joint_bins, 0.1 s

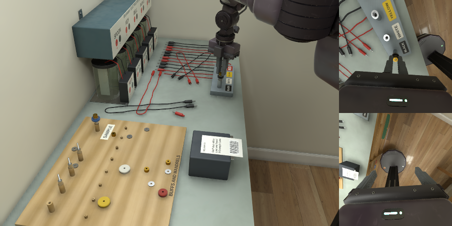R joints 157 22 -123 137 -43 40 -156, 300 -69 322, 0 0 -100, 0 -100 0, 110. L joints 93 17 -118 70 -65 12 87, 564 113 94, 0 -1 -100, -85 -53 1, 13. Torso joints 830. Base. Camera -377 631 635, 78 -25 -58, -30 -95 1

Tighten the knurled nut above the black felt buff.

128 128 128 128 128 128 128 255 134 126 118 131 137 135 91 0 128 128 128 128
